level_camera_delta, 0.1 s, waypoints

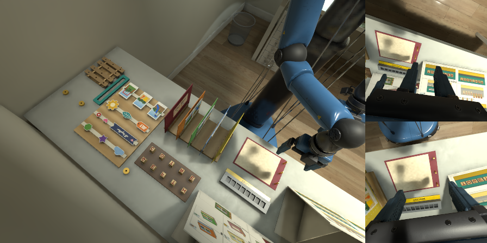R 445 622 188, 1 100 0, 83 0 -56, 94. L 569 578 269, -12 93 -33, 89 -4 -45, 36. Base. Camera 788, 7 89 46, 100 -8 0

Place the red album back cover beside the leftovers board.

R530533480500500501500 L500500500501500500500 B500500500
